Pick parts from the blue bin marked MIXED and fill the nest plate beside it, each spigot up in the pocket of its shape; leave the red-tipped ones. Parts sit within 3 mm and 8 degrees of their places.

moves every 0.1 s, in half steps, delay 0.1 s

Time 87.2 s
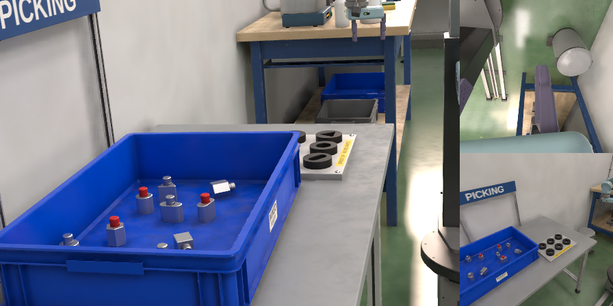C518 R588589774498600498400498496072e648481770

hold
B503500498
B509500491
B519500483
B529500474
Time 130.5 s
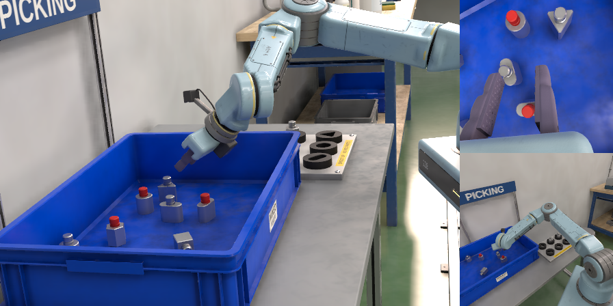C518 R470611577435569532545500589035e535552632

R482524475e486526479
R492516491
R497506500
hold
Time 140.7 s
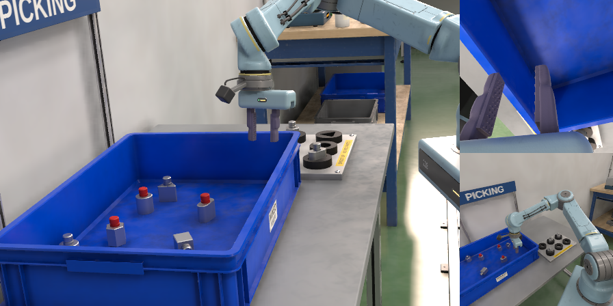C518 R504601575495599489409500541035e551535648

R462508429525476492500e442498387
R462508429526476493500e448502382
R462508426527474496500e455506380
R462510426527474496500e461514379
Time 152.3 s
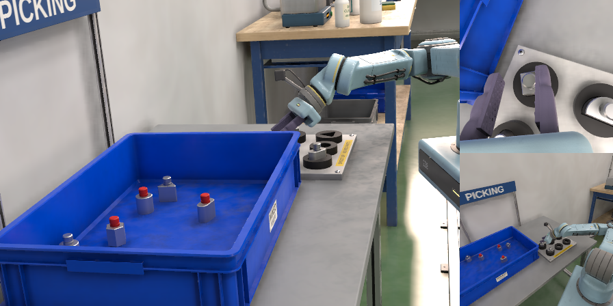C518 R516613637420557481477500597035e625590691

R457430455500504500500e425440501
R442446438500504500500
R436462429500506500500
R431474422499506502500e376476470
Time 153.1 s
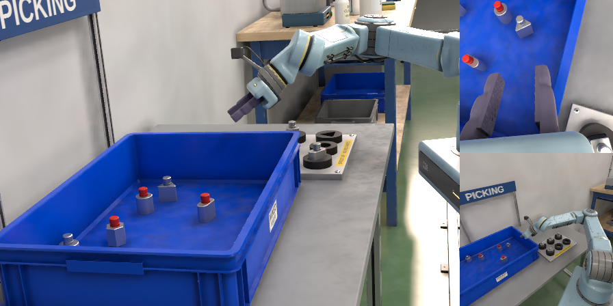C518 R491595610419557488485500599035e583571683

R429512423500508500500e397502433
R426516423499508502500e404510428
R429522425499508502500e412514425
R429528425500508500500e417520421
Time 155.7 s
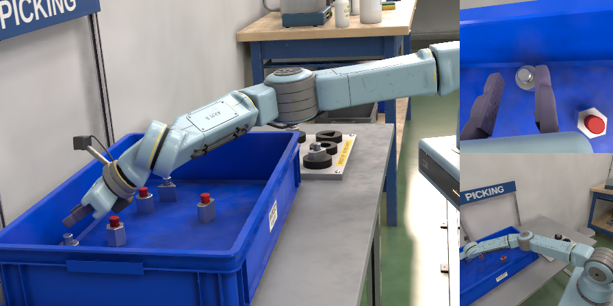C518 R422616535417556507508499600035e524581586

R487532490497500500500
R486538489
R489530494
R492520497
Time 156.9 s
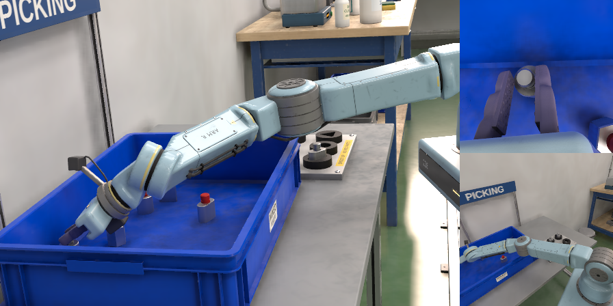C518 R418625533417556507508501600018e525586579

hold
hold
hold
hold
R500482503
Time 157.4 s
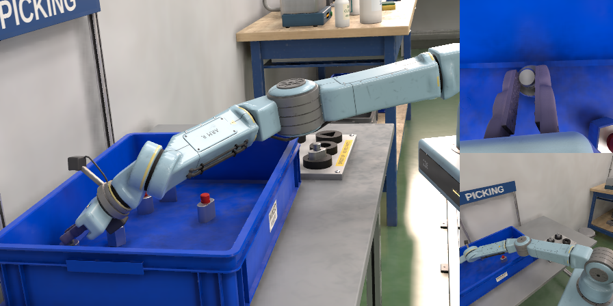C518 R418625533417556506508501600017e525586579

R505462507
R518436519e493474553
R531424535500498500500
R544426553500496500500
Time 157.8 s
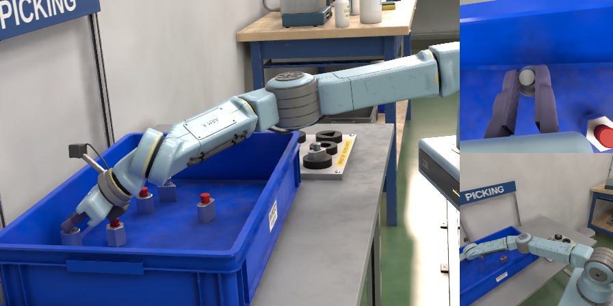C518 R420618534417556506508500600017e524582584

R554436561500494500500
R560448566500494500500
R565454570501496498500e518478609
R567462574501496498500
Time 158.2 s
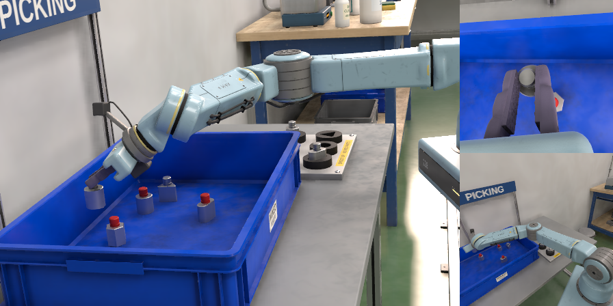C518 R431603547417556503504501600017e525575609

R567466574500494500500
R569470573500494500500
R569474573500494500500e544482596
R569478573501492498500e551486597
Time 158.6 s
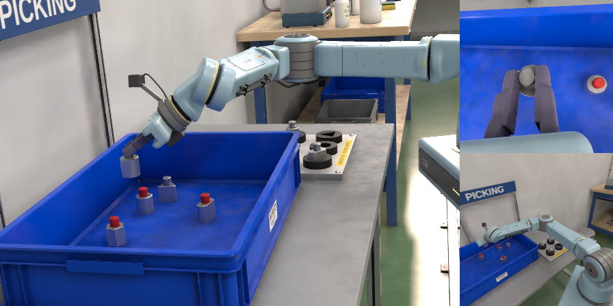C518 R446596563417556500500500600017e532570632

R573480576500492497500e554490592
R574480574498494499500e560488589
R577484574500494500500e567486586
R577486574500492500500e574488584
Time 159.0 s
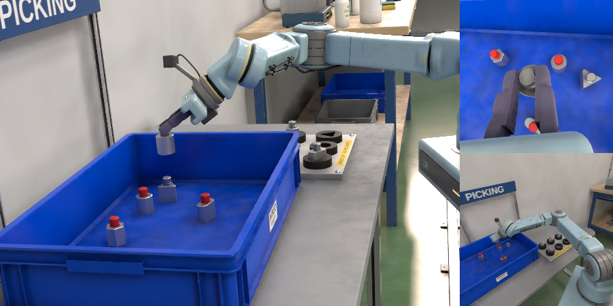C518 R462591578417556495495501600017e544568652

R576488571500492500500e577496580
R576492571500492500500e584498577
R578494572501492498500e591502575
R579496571500492500500e596510569
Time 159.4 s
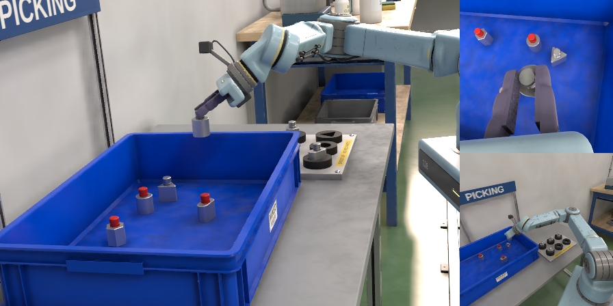C518 R479588594417556491489500599017e561566669

R578500570500492500500e601510563
R581504572500492500500e612516561
R579506571500492500500e617522555
R580510569498492499500e620524545
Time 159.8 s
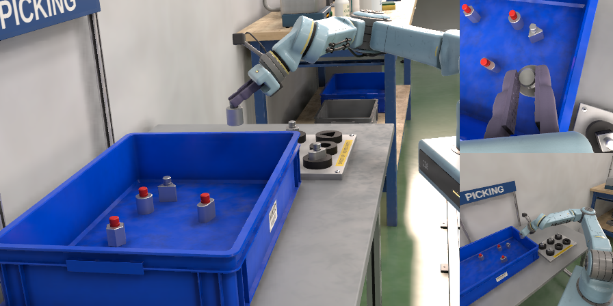C518 R496588609418556486483500599017e583568683

R579514571498494499500e625528539
R579516571500494500500e632530531
R579520571500492500500e636534519
R578524570500492500500e635538508
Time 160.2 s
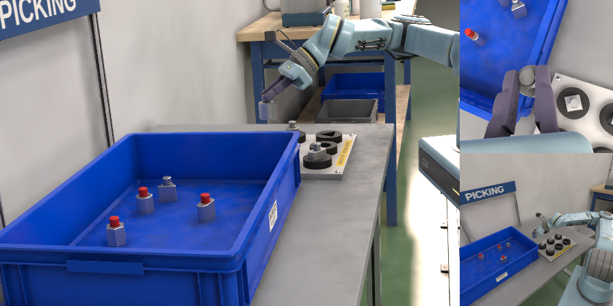C518 R513590624419556482478500598017e610574691

R575526573500494500500e635536498
R573534569500496500500e628538487
R572540567500496500500e623540478
R567550564500496500500e613546470
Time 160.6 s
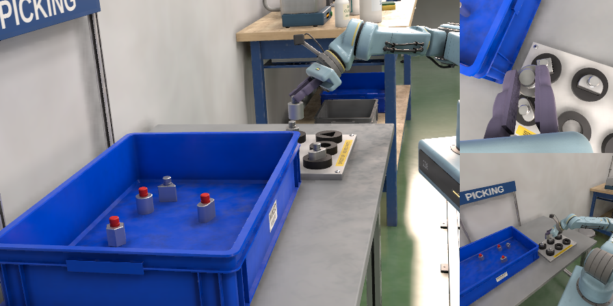C518 R530596638420556478473500596017e639583691

R558558556500496500500e596552466
R542560541e566554468
R526556526500498497500e545534479
R513544513e523508490
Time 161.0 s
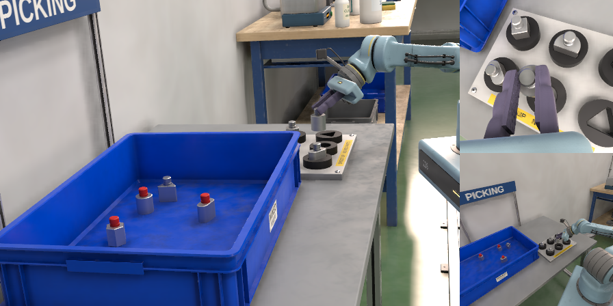C518 R542608650420555475470500596017e660594684

R505530507e508498496
R500514503e503498500
Re504498501
hold
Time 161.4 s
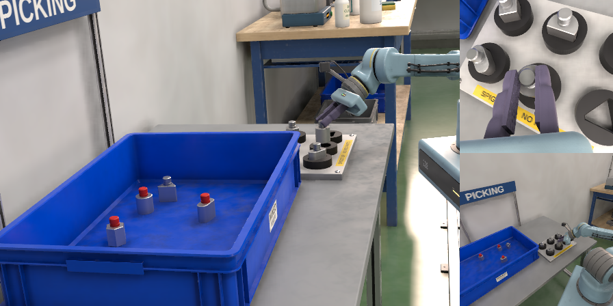C518 R544615651421556475470501595017e663595683

hold
R501500498
R501504498503500502500e504500498
R501508498e504500498
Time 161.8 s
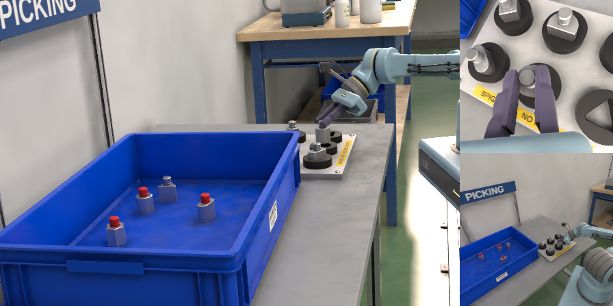C518 R544615651421556475470500595017e663595683

R500510497e502494501
R500510497500500503500e502490501
R501510498e501496498
R502510501500500500500e504504498
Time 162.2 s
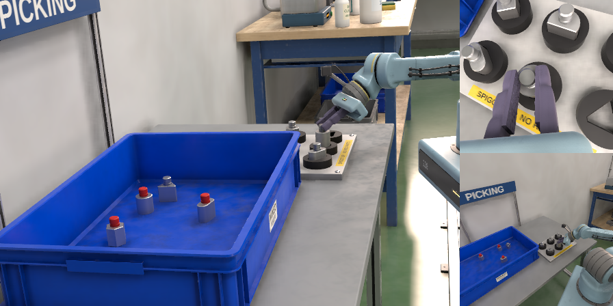C518 R544618651420555476470498595017e664594683

R500512500
R500512500
R500510500
R500510500
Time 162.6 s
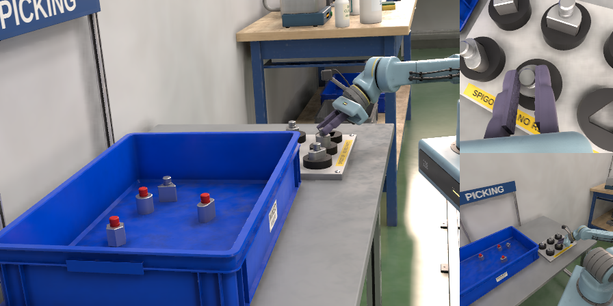C518 R544620651420555476470498595017e664596682

R500510500
R500510500
hold
hold
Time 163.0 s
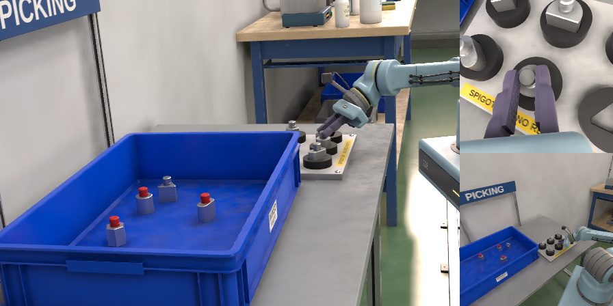C518 R544622651420555476470499595017e664597682

R500500500500500500500
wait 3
R500500500500500500518
hold
hold
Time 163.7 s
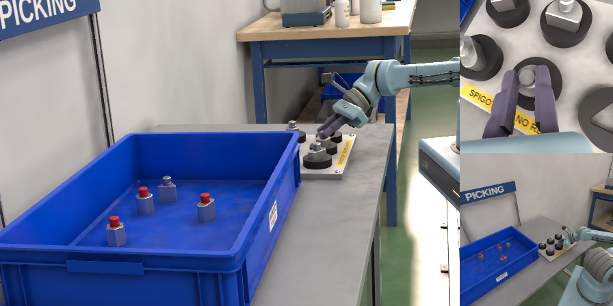C518 R544622651420555476470499595022e664597682

hold
hold
hold
R502484504501500498500
R502466507
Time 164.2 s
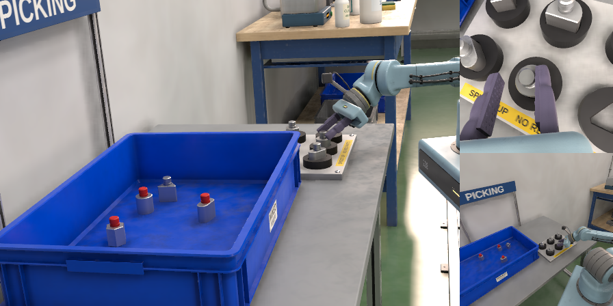C518 R544621651420555476470499595035e665597682

R491454498e484460513
R472452488500502500500e464472520
R447454470500508500500e426478528
R428458455501514498500e391482534
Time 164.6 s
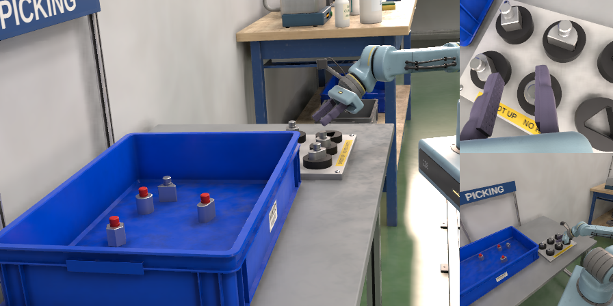C518 R540612650420556477472498596035e661589685

R416462445500518497500e367486532
R411466442500520497500e352480525
R411470442500522497500e340470511
R411472442501524496500e339462500
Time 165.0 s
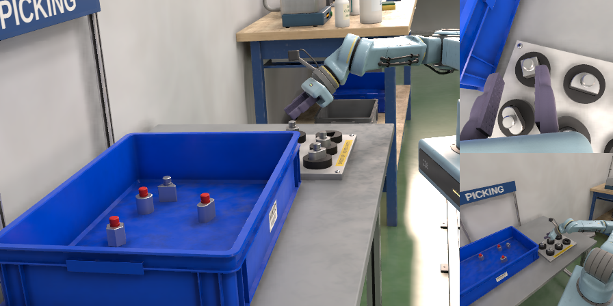C518 R522604639419558488485499599035e634585692

R411476442501526496500e338454486
R411482442500526497500e342450471
R411486439498526496500
R412490440498526496500e357454445
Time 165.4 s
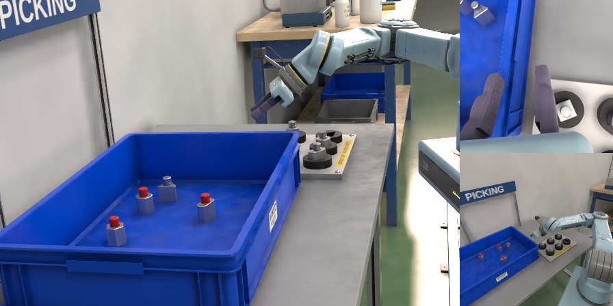C518 R503599626420560503503499600035e599575689

R412504440498526496500e364470433
R411510442501526496500e373472425
R412518440501526496500e383484419
R412526440498524496500e394498415
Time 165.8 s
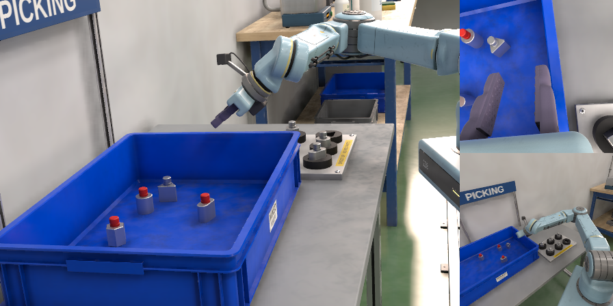C518 R483599613424562518522499597035e569567675

R416540445498522496500e408510416
R422550450500520497500e420526418
R439556461500516497500e441538435
R457556476500512497500
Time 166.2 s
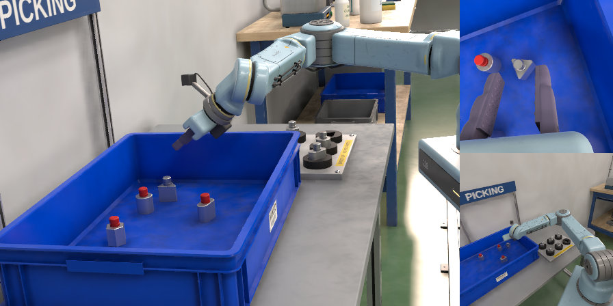C518 R466608602429564529537500593035e548568657

R476548488
R488536498500504500500
R496520502
hold
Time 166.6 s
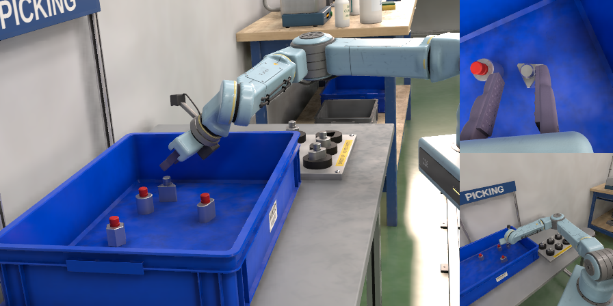C518 R461616599431564533542500591035e542574650

hold
hold
hold
R493516499
R487532500
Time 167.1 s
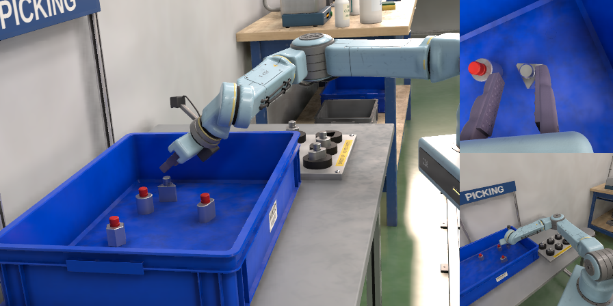C518 R461617599431564532542500591035e542575650

R484536500e495532491
R487530500
R491522498
R496514499
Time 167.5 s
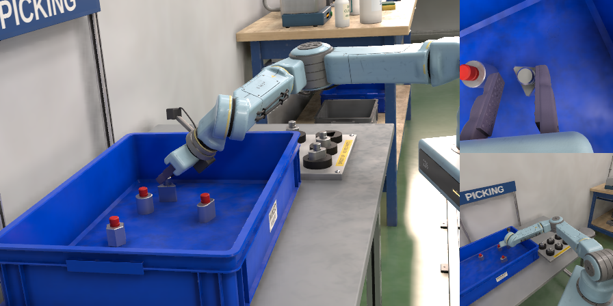C518 R458624600431565533542500591035e541580648

hold
hold
R500500500
hold
R498500499500500500465
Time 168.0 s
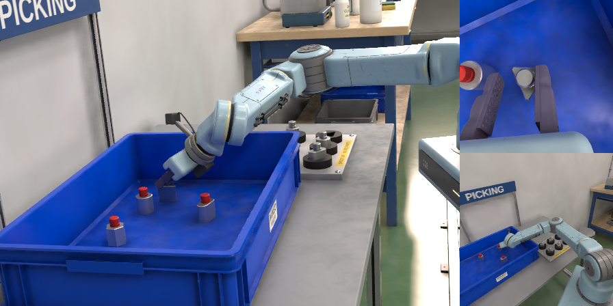C518 R457625599431564532542500591035e541581647

hold
R500500500
hold
hold
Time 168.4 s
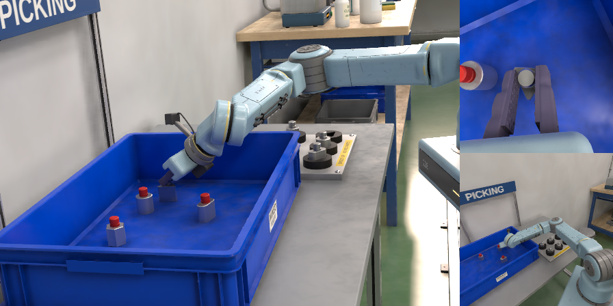C518 R457625599431564532542500591017e541581647

hold
hold
hold
R503482500
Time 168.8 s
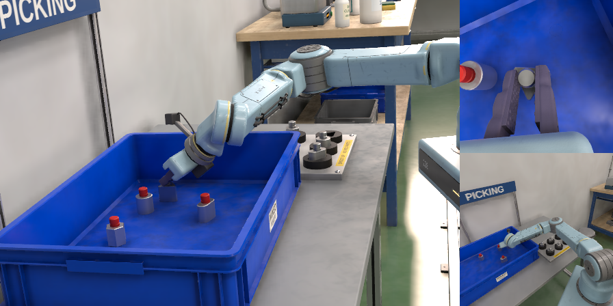C518 R457625599431564532542500591017e541581647

R507460501
R523432503e511454519
R539414506
R554408512498504499500e525426530
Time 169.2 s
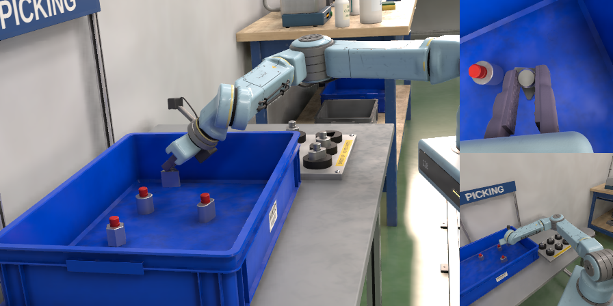C518 R461615600431564532542500591017e542575649

R563410520498510499500e531422532
R573422533500514500500e538420533
R579430542502516501500e547416535
R580446556500518500500e556426539
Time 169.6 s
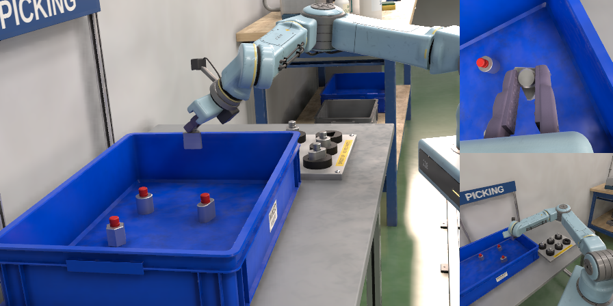C518 R475597605433564537548500588017e548559656

R580460566498520499500e563430540
R583474576500522500500e570438543
R583486582501522498500e575450544
R580498582501522498500e576460543
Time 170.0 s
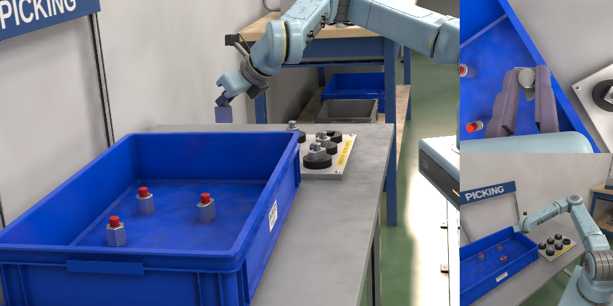C518 R493589619438564546560500580017e562544665

R580504582500524500500e576470540
R582512583500524500500e577478538
R580518582500522500500e578484537
R582524580500522500500e578492537
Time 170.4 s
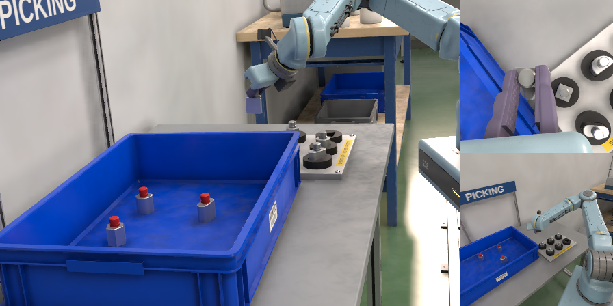C518 R510591637447564555572500569017e578538673

R581528578500522500500e578500534
R581532575500522500500e578504531
R584536572501520498500e578514531
R582538570501518498500e582524532
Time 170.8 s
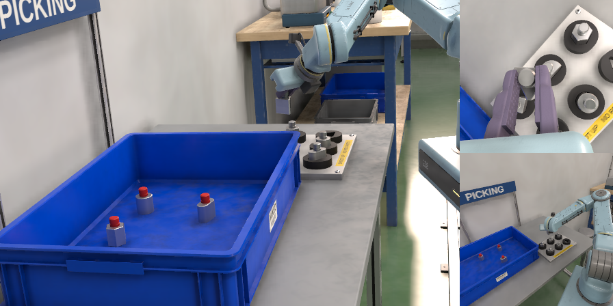C518 R528597653456564563582501557017e596538681

R582542568500516500500e586534530
R580546564500514500500e590544528
R575548560500512500500e592552525
R558548552500508500500e579560520
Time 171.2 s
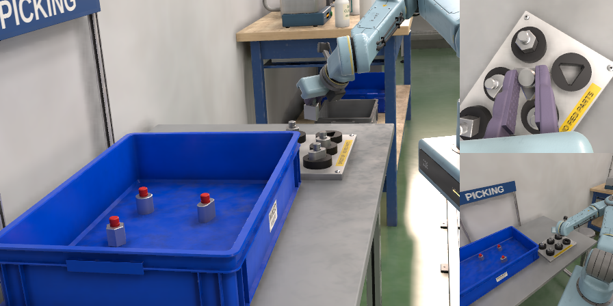C518 R546606667464564568588500547017e615545688

R530532529e547544512
R510514510
hold
hold
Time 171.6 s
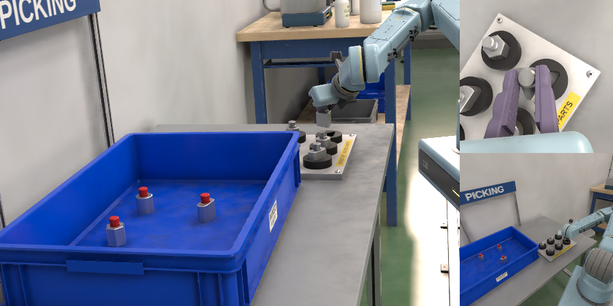C518 R552612673465564569589500545017e626554691

R500500500
R502506501
R505510504
R505510504
R506510502501502498500
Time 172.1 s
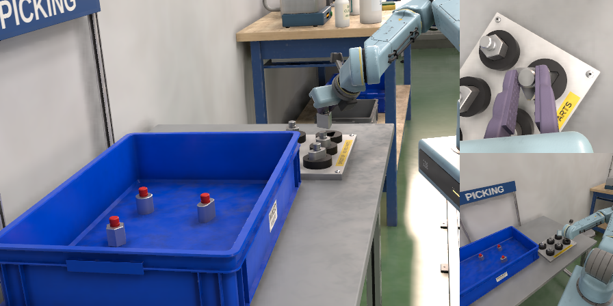C518 R552613673465564569589500545017e627555691

R504510501
R503510502
R505510504
R505510504e510518503
